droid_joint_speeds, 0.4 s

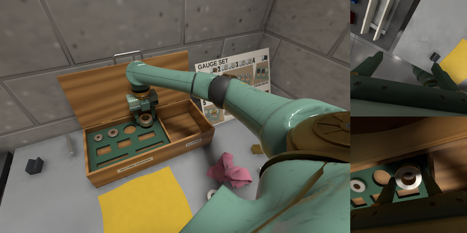R joints 67 36 -65 69 101 -108 81, 559 -293 110, 0 1 -100, -33 -94 -1, 57. L joints 78 66 -62 123 139 -131 104, 378 300 280, -1 0 -100, 0 -100 0, 110. Torso joints 389. Base. Head -42 45. Camera 110 -55 608, 52 -47 -71, -67 -74 0

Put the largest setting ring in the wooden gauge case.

[-0.02, 0.01, 0.00, 0.02, -0.02, 0.02, 0.00, 0.57, 0.00, 0.00, 0.00, 0.00, 0.00, 0.00, 0.00, 0.00, 0.000, 0.000, 0.000, 0.000, 0.00, 0.00]
